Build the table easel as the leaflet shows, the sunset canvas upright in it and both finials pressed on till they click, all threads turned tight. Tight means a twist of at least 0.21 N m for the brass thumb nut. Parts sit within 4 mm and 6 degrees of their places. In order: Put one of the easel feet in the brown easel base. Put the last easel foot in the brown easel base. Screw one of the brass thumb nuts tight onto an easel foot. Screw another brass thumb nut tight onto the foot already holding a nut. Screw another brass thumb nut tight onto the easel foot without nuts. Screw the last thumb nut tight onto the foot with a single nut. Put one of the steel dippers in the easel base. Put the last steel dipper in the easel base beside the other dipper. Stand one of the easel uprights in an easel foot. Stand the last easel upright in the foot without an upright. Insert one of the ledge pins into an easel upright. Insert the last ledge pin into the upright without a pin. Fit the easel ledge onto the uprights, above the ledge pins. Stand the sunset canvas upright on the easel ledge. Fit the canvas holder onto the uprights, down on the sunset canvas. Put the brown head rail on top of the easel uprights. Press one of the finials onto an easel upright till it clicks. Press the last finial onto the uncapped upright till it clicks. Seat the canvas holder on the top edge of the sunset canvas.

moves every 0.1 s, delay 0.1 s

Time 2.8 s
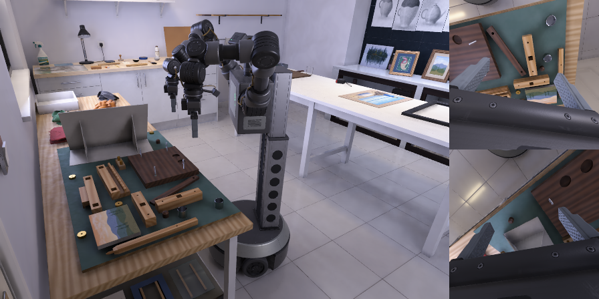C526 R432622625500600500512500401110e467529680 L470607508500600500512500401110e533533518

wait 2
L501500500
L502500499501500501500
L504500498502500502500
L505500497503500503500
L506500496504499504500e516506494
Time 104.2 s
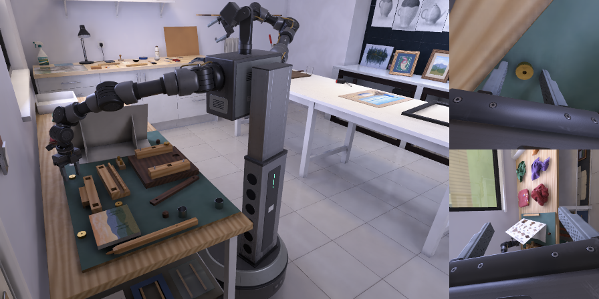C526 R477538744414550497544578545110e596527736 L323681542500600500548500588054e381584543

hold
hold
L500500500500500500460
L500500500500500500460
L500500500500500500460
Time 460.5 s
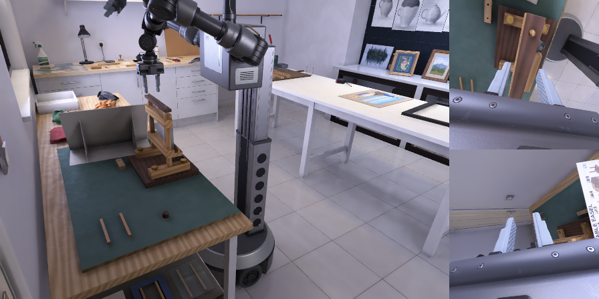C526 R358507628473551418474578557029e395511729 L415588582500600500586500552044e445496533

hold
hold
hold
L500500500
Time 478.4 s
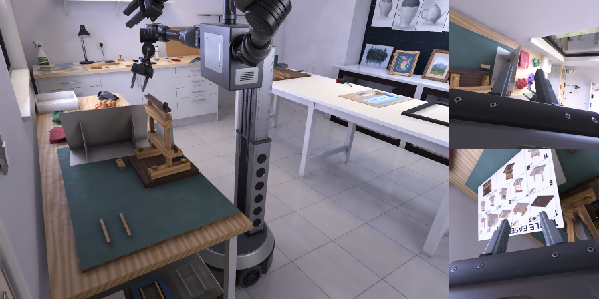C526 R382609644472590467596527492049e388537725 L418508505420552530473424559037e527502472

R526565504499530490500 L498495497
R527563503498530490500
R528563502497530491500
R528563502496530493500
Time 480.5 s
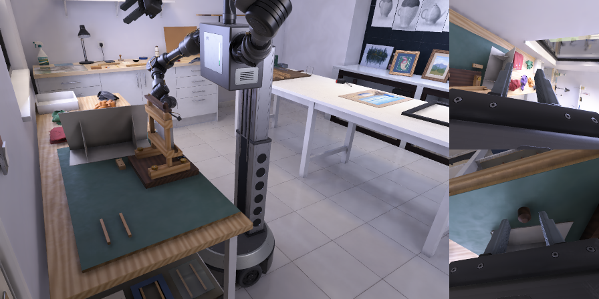C526 R403674644471594482552500414049e394583712 L417507504419551530472422556037e527502472

R496513498
R498510498
R498507499
hold
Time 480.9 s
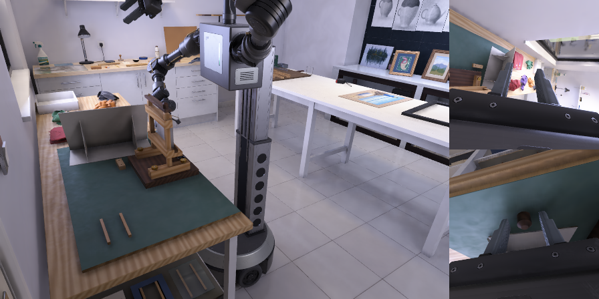C526 R402679643471594482552500415049e395586711 L417507504419551530472422557037e527502472

hold
hold
R500500500500500500460
R500500500501500500460
R500500500501500500460
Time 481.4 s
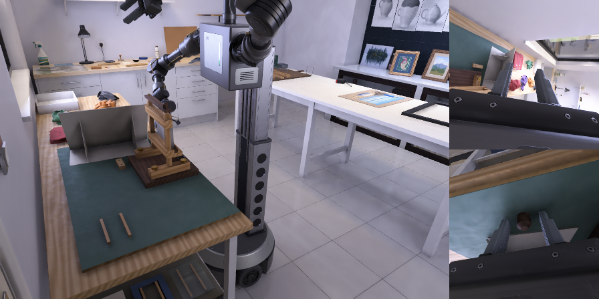C526 R402679643471594482552500415047e395586711 L417507504419551530472422557037e527502472

R500500500500500500467
R500500500
hold
R500499500
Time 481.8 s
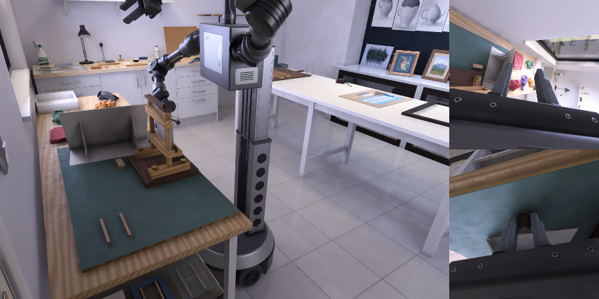C526 R402680643471594482552500414023e395586711 L417507504419551530472422556037e527502472

R500494500
R500488500e495492498
R500480500e492488497
R500475500
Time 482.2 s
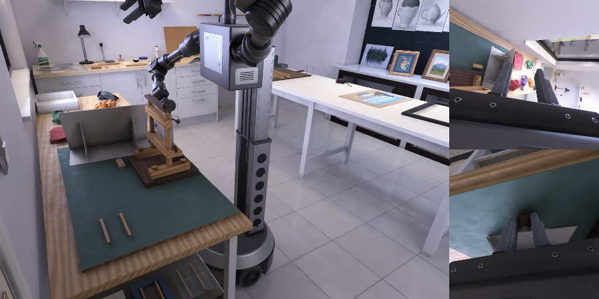C526 R401677643471594482552500415023e394584711 L417507504419551530472422557037e527502472

R500477500
R500483501
R500491500
hold
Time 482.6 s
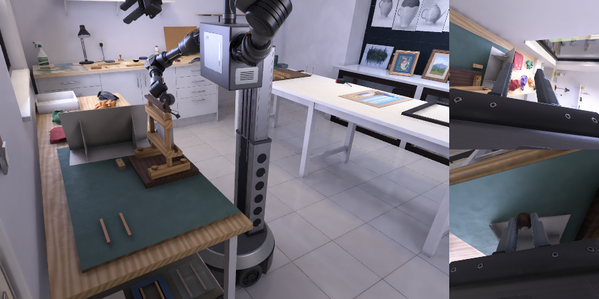C526 R402669643471594482552500414023e391580710 L417507504419551530472422556037e527502472

hold
hold
R500491502500498498500
R500479503499496496500
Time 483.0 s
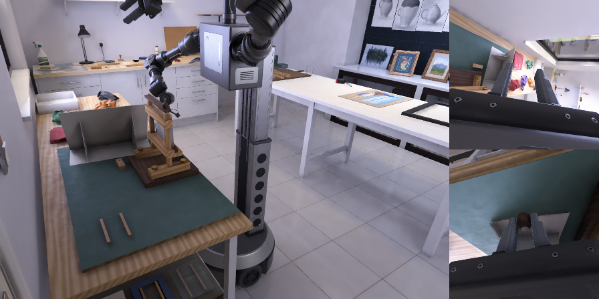C526 R402668643471594482552500415023e391580709 L417507504419551530472422556037e527502472

R499460505498492493500
R501447506497489491500
R501436506496487489500e492447525
R502431505496486488500
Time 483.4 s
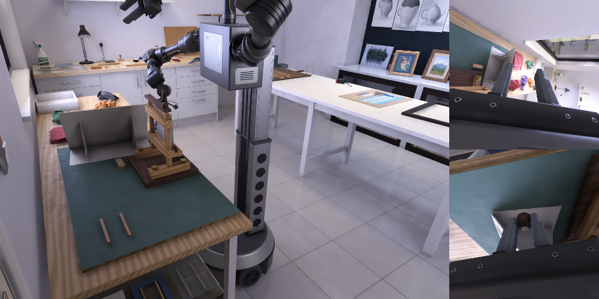C526 R402653645482595477561492421023e388565717 L417507504419551530472422556037e527502472

R502429503496485488500
R503427501495484488500
R504428498495483488500
R505428495494482488500
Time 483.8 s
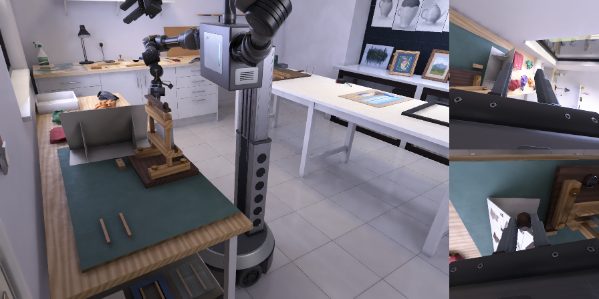C526 R402626646501595469572478435023e389547726 L417507504419551530472422556037e527502472

R506428490493481489500e504461509
R506430484492480491500e501464501
R507433474492478494500
R508439465492477497500
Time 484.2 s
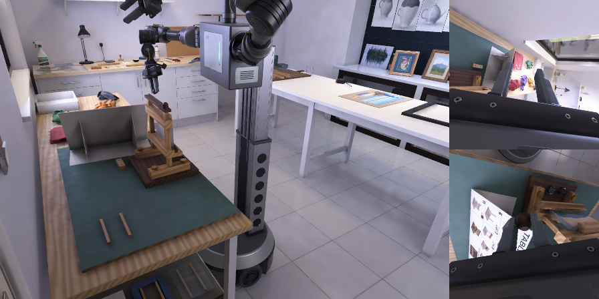C526 R404599642521591464582464457023e389533727 L417507504419551530472422557037e527503472

R508449453492477503500
R507462443493478508500
R506480436495480514500
R504493432497484518500
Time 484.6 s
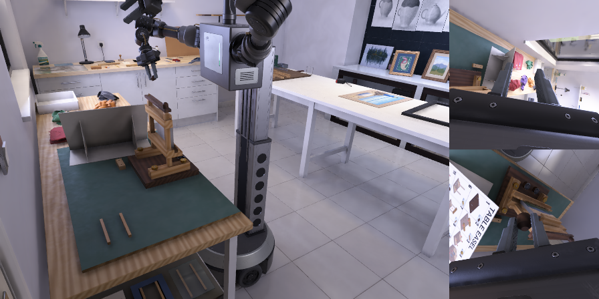C526 R407582624527589463593466486023e381524707 L417507504419551530472422557037e527502472

R501506433499488521500e484482415
R499512438500492521500e494476417
R498513452501495518500e501475432
R498510467501498514500e504481451
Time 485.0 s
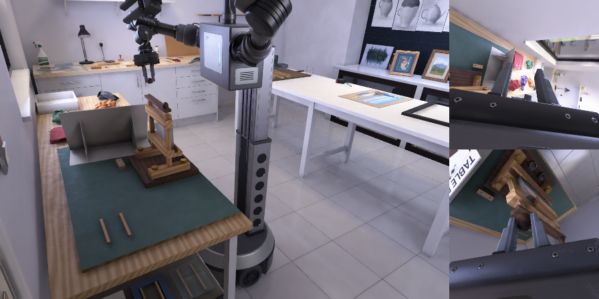C526 R408584600510593466600490501023e378516677 L417507504420551530472422556037e527502472

R499505484
R499502495
hold
hold
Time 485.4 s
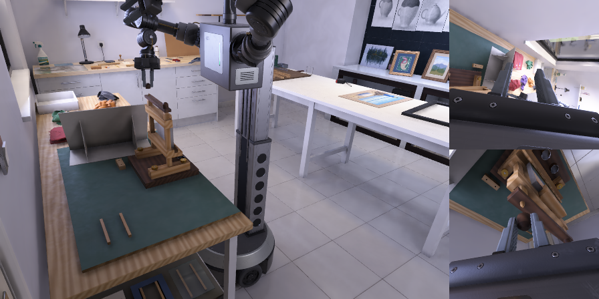C526 R408586593501594466600499502023e379514670 L417507504419551530472422556037e527502472

hold
R500501500500500501500
R501502500
R501503500
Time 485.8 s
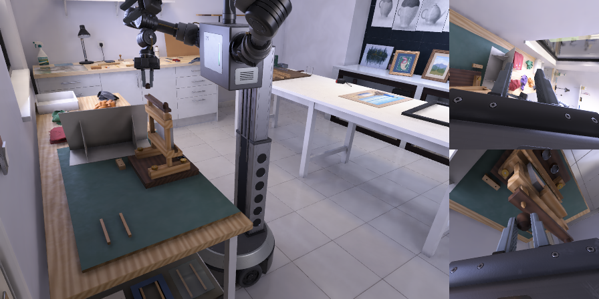C526 R407586594501594466600500502023e379514670 L417507504419551530472422556037e527502472

R500504501
R500506501
R500506501
R501506500
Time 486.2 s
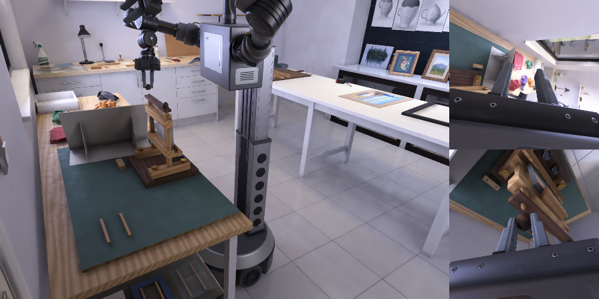C526 R407588594501594466600500502023e378515670 L417507504419551530472422557037e527502472

R501506500
R501507500
R500506501
R500506501
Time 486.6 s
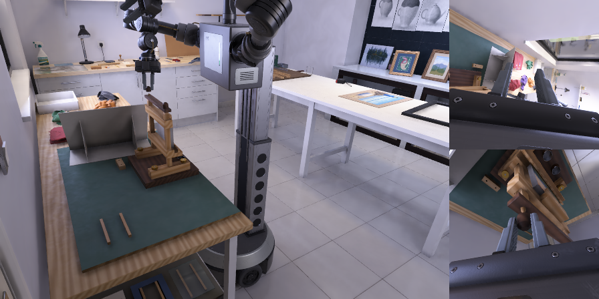C526 R408590594501594466600500502023e378517669 L417507504419551530472422556037e527502472

R500506501
R500507500
R500506500
R500506500
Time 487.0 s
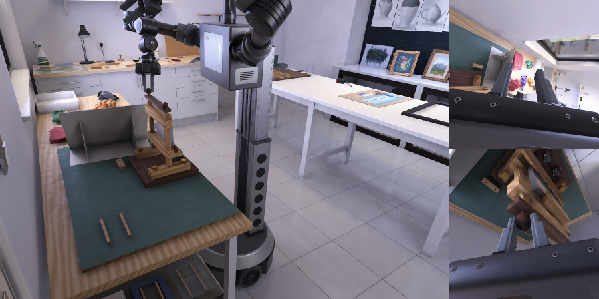C526 R408592594501594466600500502023e377519669 L417507504419551530472422557037e527502472

R500506500
R500505500
R500504500
R500500501
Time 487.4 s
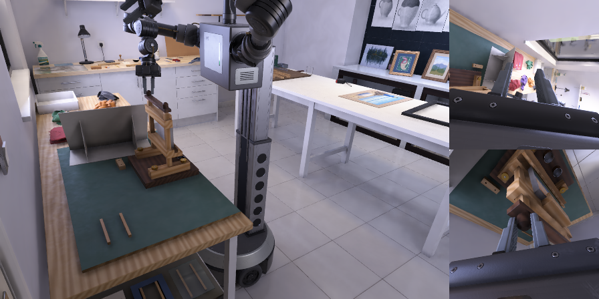C526 R408594594501594466600500502023e377520669 L417507504419551530472422556037e527502472

hold
hold
hold
hold
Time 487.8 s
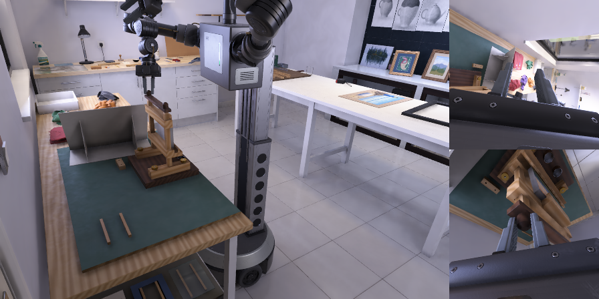C526 R408594594501594466600500502023e377520669 L417507504419551530472422556037e527502472

R500500500
hold
R500502500
R500503500
R500505500
R500507500
R500508500500500500500
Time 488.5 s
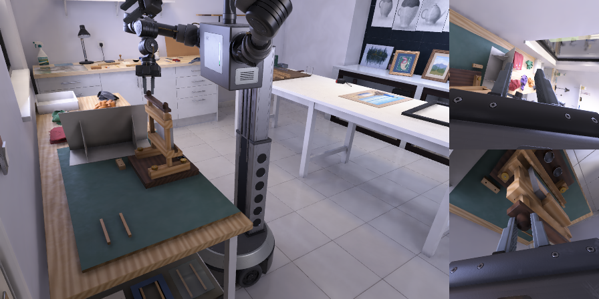C526 R408594594500594465600500502023e377521669 L417507504419551530472422557037e527502472

R500509500
hold
R499507501
R499504501
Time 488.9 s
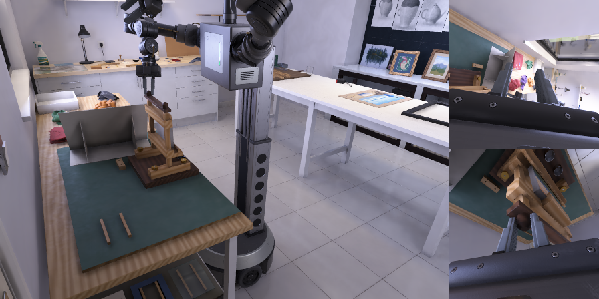C526 R408595593500593464600501502023e377521669 L417507504419551530472422557037e527502472

R500501501
R500500501
R500499501
hold
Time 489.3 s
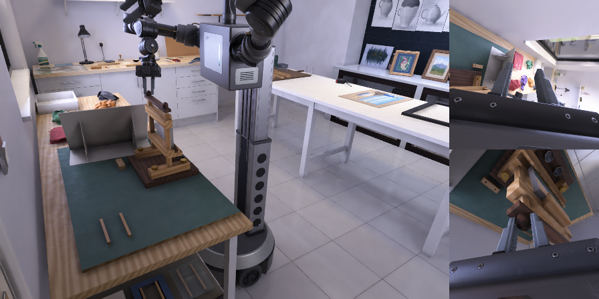C526 R408595594500594465600500502023e377521669 L417507504420551530472422556037e527502472

hold
hold
R500499500500500500515
hold
hold
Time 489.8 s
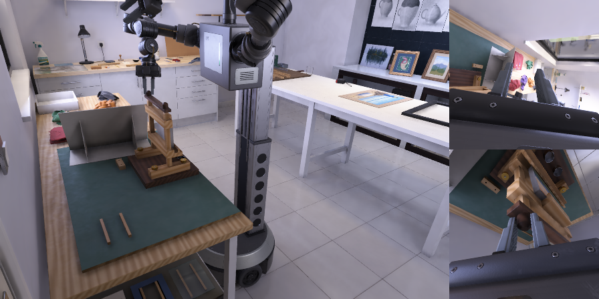C526 R408595594500594465600500502023e377521669 L417507504419551530472422556037e527502472

hold
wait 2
R500497501
R500492503
R500483506
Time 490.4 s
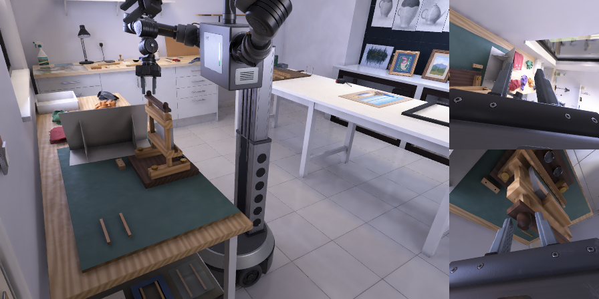C526 R408594594500594465600500502038e377520669 L417507504419551530472422557037e527502472

R501475510
R501474510
R501478509
R500486506
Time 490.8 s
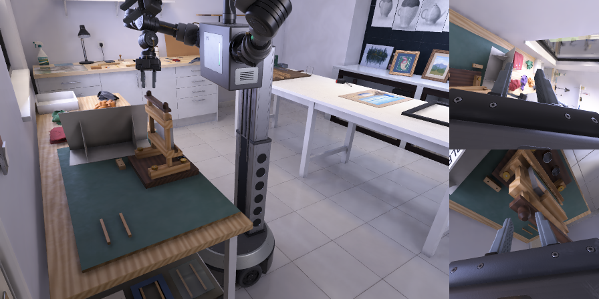C526 R408586597500594465600501502038e378515673 L417507504419551530472422556037e527502472

hold
R499498500
hold
hold
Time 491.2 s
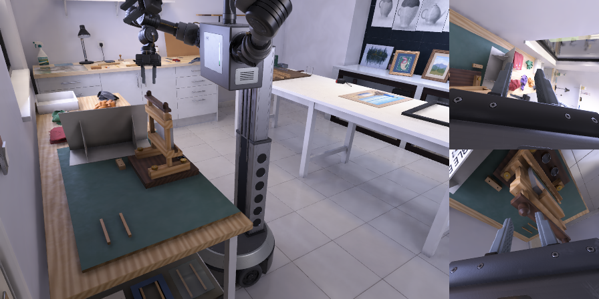C526 R408583598500594465600500502038e379512675 L417507504419551530472422556037e527502472

R504500494501498500540
R509500487502494501500
R517500474504488501500
R522501464505483502500e511484451
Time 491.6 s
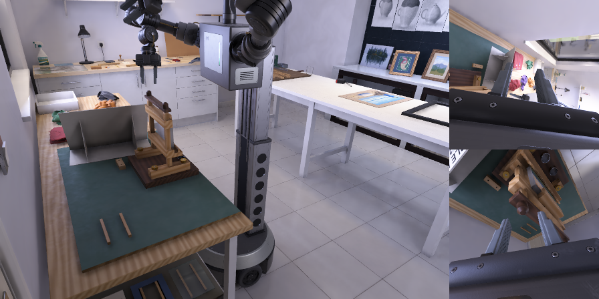C526 R409583596501594466600501505053e379512672 L417507505419551530472422557037e527502472

R527504457506480502500e517480442
R527509458506479502500e519486442
R525517462506478501500
R520524470505479500500
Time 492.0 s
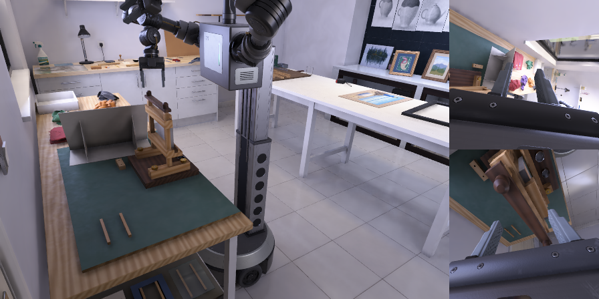C526 R418584582506597475596502529078e384506652 L417507504419551530472422556037e527502472

R514525479504484500500
R508520487502489500500
R504511494
R502504498
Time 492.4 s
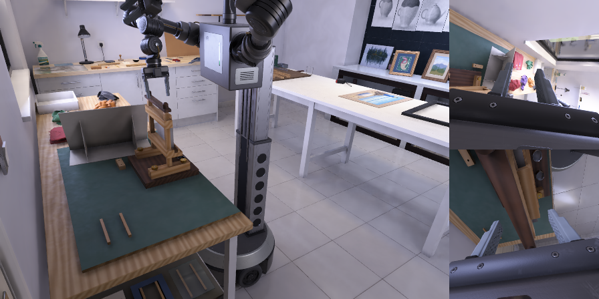C526 R424593572511598483586499550078e389512636 L417507504420551530472422556037e527502472

hold
R501500501500500500500
hold
R499504500
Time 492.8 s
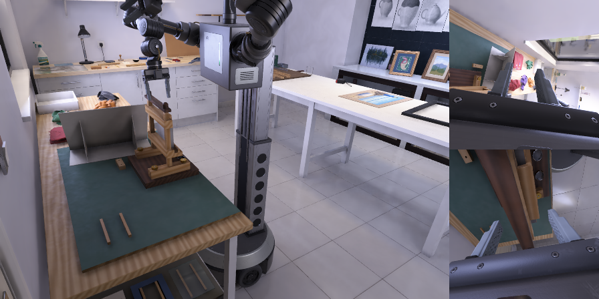C526 R425594572511598482586500551078e389512636 L417507504419551530472422557037e527502472

R499512500
R500522500
R501530501
R500533501
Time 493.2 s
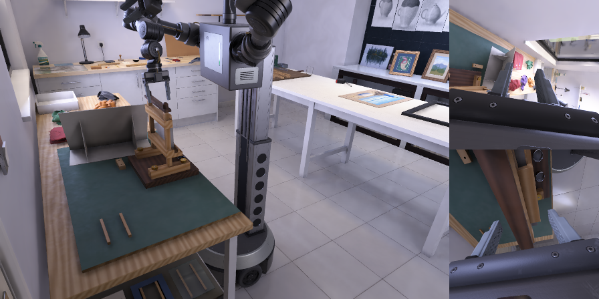C526 R425598572511598483586499551078e388515635 L417507504419551530472422556037e527502472

R500532501
R500526500e498517497
R500518500e499510498
R500510500
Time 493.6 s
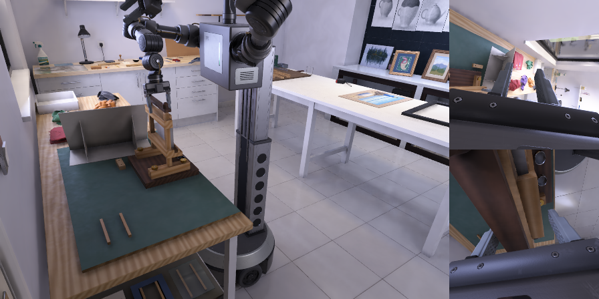C526 R425610572511598483586499551078e387524634 L417507504419551530472422556037e527502472

R500505501500499500500
hold
hold
hold
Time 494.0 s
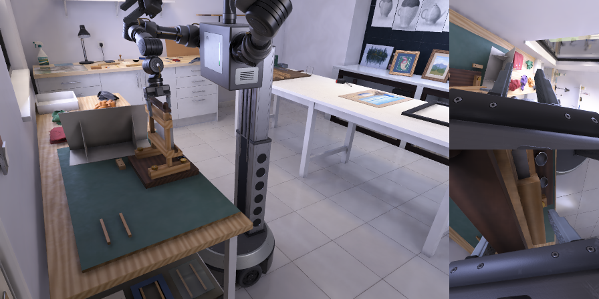C526 R425612572511598483586499552078e387525633 L417507504419551530472422556037e527502472

R501499500
R501499500500501500460
R501500500500501500460
R500500500500500500460
hold
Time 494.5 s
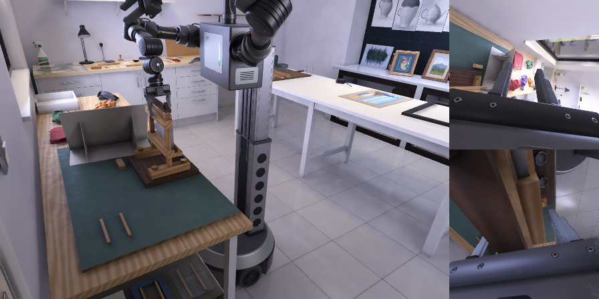C526 R425612572511598483586499551069e387525633 L417507504419551530472422556037e527502472

R500500500500500500460
R500500500500500500490
R500500500500500500490
R500499500500500500490
R500498500500500499500
R500497501
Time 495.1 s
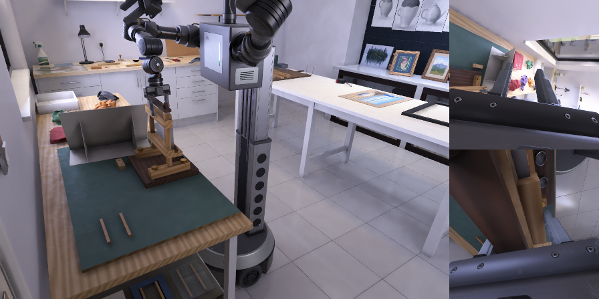C526 R425612572511598483586499551061e387525633 L417507504419551530472422556037e527502472

R500496501
R501496501500500499500
R501496501
hold
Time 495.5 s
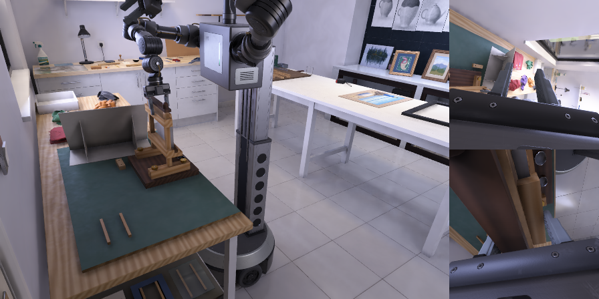C526 R425611572512598483586499551061e387524634 L417507504419551530472422556037e527502472

R501497500500500499510
R501497500500500499508
hold
R500499501
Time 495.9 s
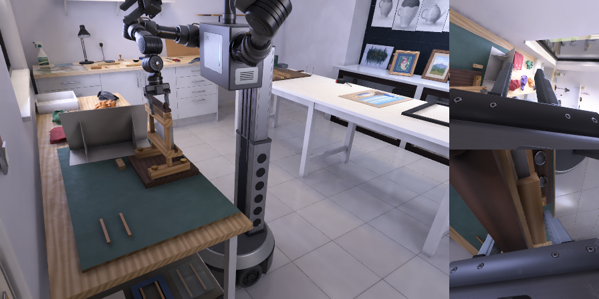C526 R425610572512598483586499551069e387524634 L417507504419551530472422556037e527502472

hold
hold
hold
hold
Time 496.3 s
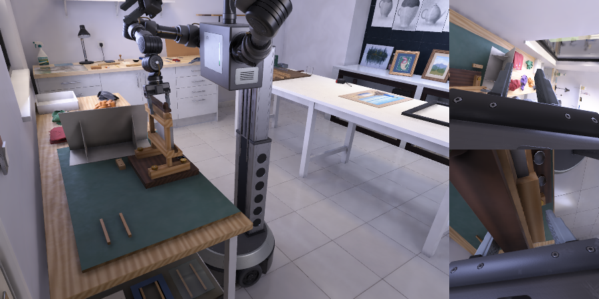C526 R425610572512598483586498551069e387524634 L417507504419551530472422557037e527502472

hold
hold
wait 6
R500501500
R500502500
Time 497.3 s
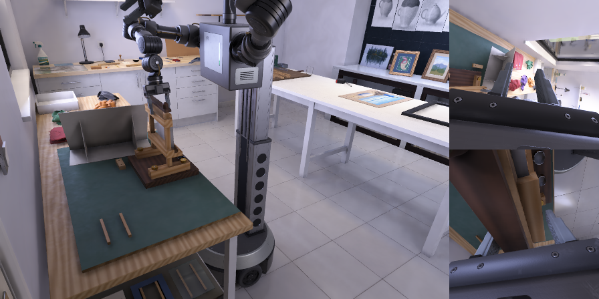C526 R425610572513598483586498551069e387524634 L417507504419551530472422556037e527502472

R500503501500500501500
R500503501
hold
R500501500
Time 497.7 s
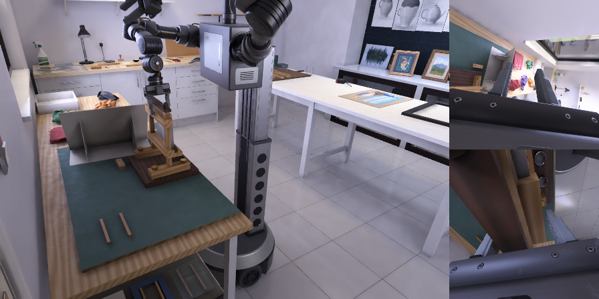C526 R425611572512598483586499551069e387524634 L417507504419551530472422556037e527502472

hold
R500500500500500500460
R500500500500500500460
R500500500500500500460
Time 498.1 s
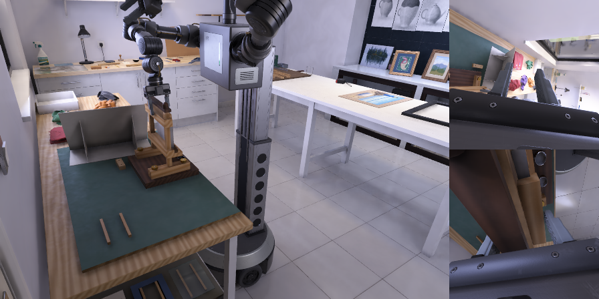C526 R425611572512598483586499551061e387524634 L417507504419551530472422556037e527502472

R500500501500500500490
R500500501500500500490
R500499501500500500490
R500497500501500499500
R500496500
hold
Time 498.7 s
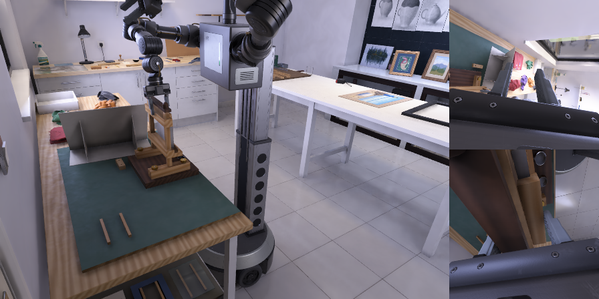C526 R425611572512598483586498551061e387524634 L417507504419551530472422556037e527502472

R501497501
R501497501500500499510
R501498501500500499508
hold
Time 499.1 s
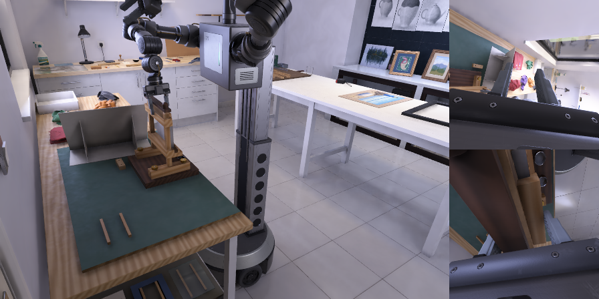C526 R425611572512598483586498551061e387524634 L417507504419551530472422556037e527502472

hold
hold
hold
hold
hold
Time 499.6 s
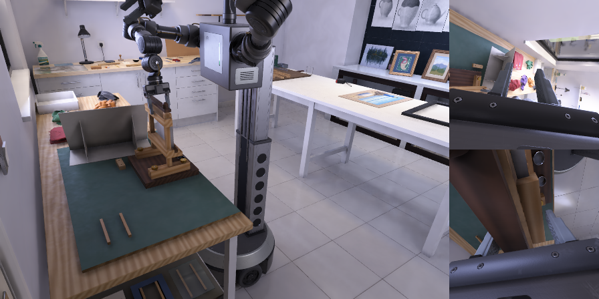C526 R425610572513598483586497551069e387524634 L417507504419551530472422557037e527502472

hold
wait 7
R500493500
R500485500
R500473500
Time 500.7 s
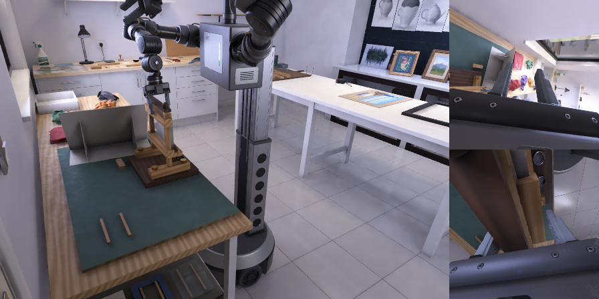C526 R425609572513598483586497551069e387522634 L417507504419551530472422556037e527502472

R500464501
R498456503499499501500
R494453506498497502508e503464516
R485452512494493504500e499464530
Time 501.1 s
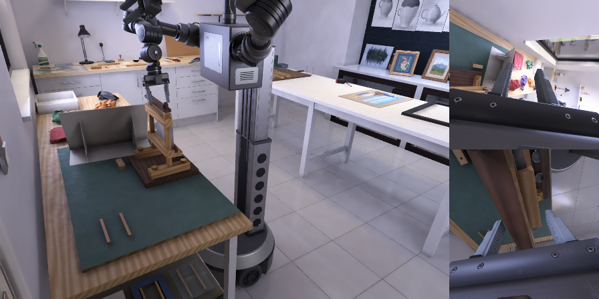C526 R424595572512598482586499552069e388512638 L417507504419551530472422556037e527502472

R477453519491489507500
R469453527488486510500
R464454531486484511500
R462454533486484513500
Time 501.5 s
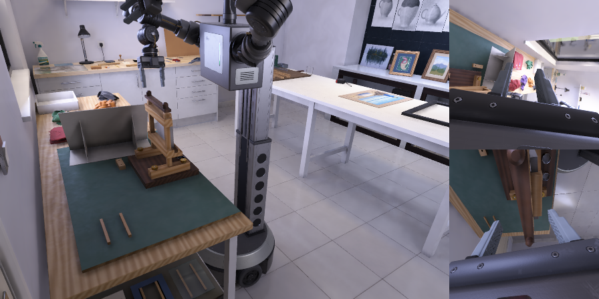C526 R415577580506596472576514563077e385500658 L417507504419551530472422556037e527502472

R462454533486484514500
R463453532487484515500
R462453531487484515500e507492571
R463454531488485516500
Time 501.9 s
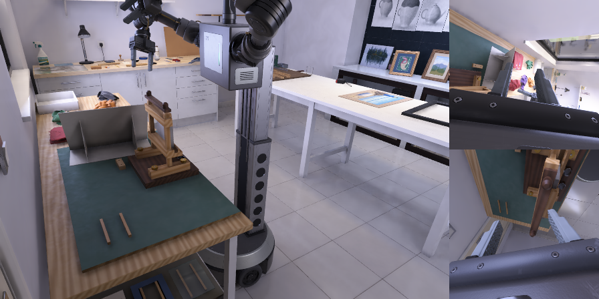C526 R401559592497589455557539573077e385496685 L417507504419551530472422556037e527502472

R462453532488486517500
R462453533489486518500
R462452533489486519500
R462452533490487520500
